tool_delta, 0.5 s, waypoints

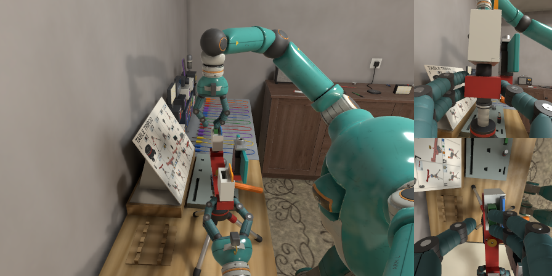R 19 357 771, 0 100 0, 100 0 6, 15, tips 0 -18 145, 12 14 145, -12 15 146. L 51 469 532, -11 -35 93, 99 1 12, 35, tips 0 27 145, 12 -26 146, -12 -25 146. Base. Camera 747, 1 47 88, 100 -1 0

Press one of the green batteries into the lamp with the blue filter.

R500496489499500500512t500500500i500514505m500510504 L497498500501499499485t500465484i500527490m500529487 B500500500
